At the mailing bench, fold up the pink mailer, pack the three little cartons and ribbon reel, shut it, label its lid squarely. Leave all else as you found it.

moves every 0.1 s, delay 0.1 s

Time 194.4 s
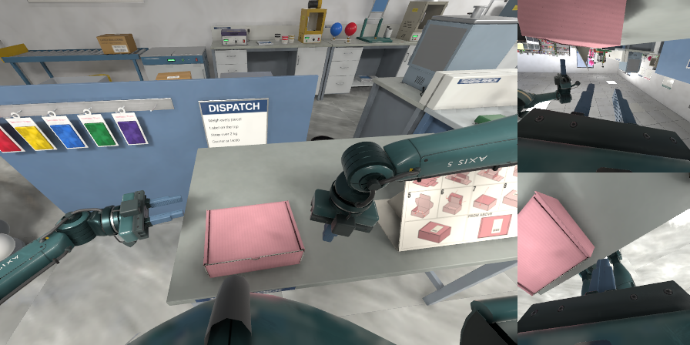C542 R542601309497600503597503474000e613521292 L451596331593506536464490593034e378580240 E494542

R510499499 L508500520475490493500
R501500501500500499500 L507500519475490492500
L507499519476490491500
L508499519477489489500
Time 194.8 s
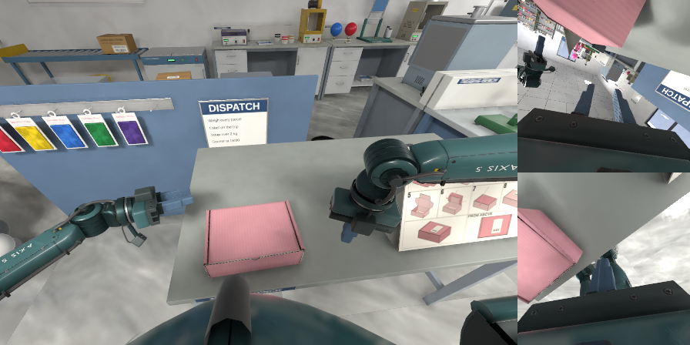C542 R550600308499600500595501468000e618524286 L454596338589511545454523586034e378578245 E494542

L509499520477489488500
L508499520477489488500
L507499520477489488500
L508499519478489488500
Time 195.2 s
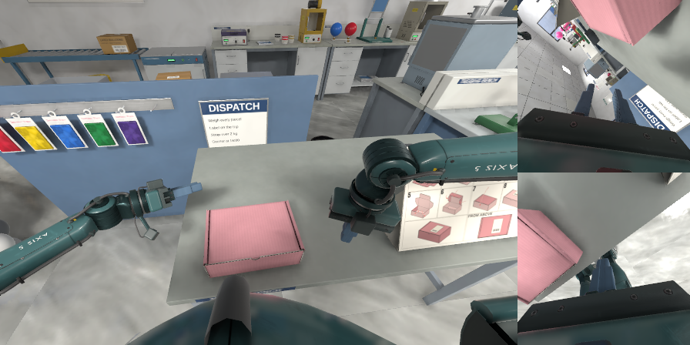C542 R550600308500600500595500468000e618523286 L458596348583514555450562560034e379576252 E494542

L508500519478488489500
L508500519478488488500
L507499519479488486500
L507499519480488486500
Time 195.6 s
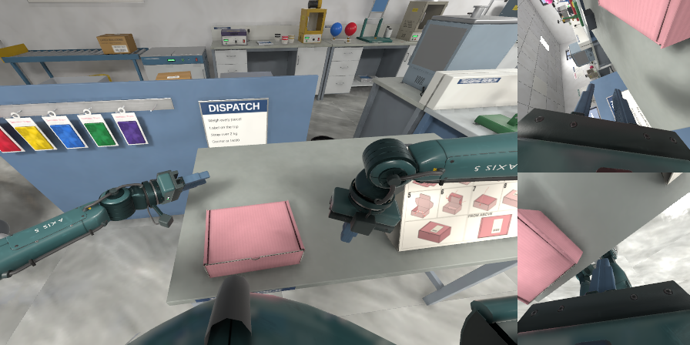C542 R550600308500600500595500468000e618523286 L462596356576519562456586527034e380570260 E494542

L507499519480487485500
L508499519480487485500
L507500518482488486500
L504500511489492492500
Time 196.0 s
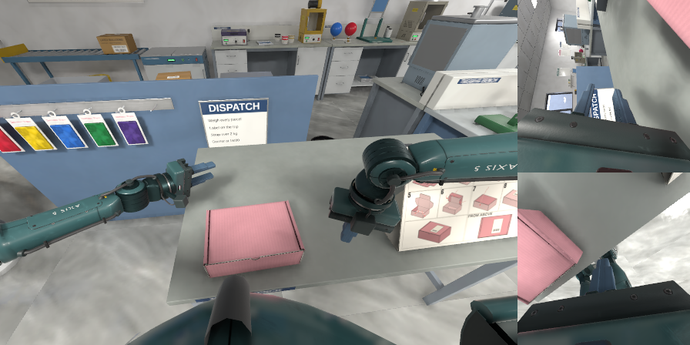C542 R550600308500600500595500468000e618523286 L465595365568523569475597493034e382565269 E494542

L501501503496497497500
hold
hold
hold
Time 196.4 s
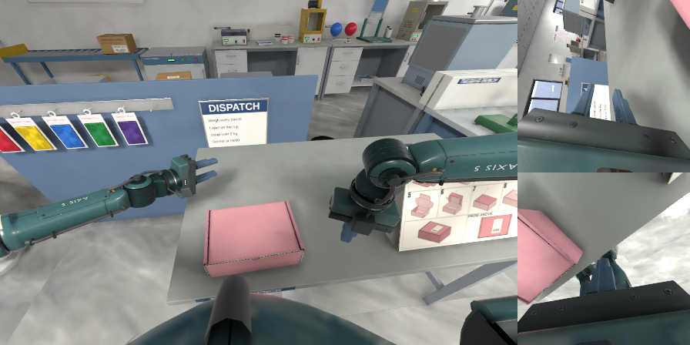C542 R550600308500600500595500468000e618523286 L466595367565524572484597482034e384563272 E494542

B501498499
B502494496
R500500500 B504490492
B506487489
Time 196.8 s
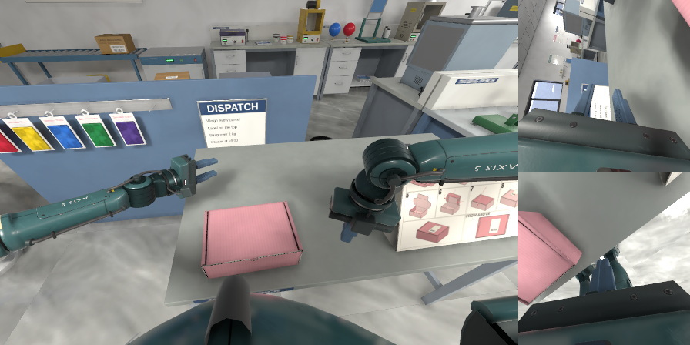C542 R550600308500600500595500468000e619523286 L466595367565524572484597482034e384563272 E494542

B508483486
B509479483
B510476480
B512473478
